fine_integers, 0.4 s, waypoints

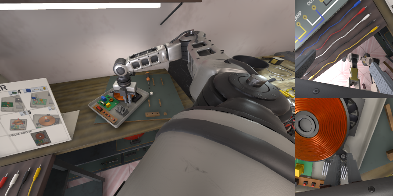R 419 -305 874, 0 0 -100, -88 -48 0, 13. L 403 295 1081, 0 0 -100, 0 -100 0, 110. Base. Head -52 45. Camera 90 -64 1287, 44 -56 -71, -79 -62 0
41945,-30477,87420,-27060,15959,55,1318,40306,29526,108069,31393,-3,-15,11000,0,0,0,-9079,7845

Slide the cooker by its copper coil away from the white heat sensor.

41702,-30795,87418,-31015,5058,50,1318,40305,29515,108085,31397,-2,-9,11000,43,13,4,-9075,7845
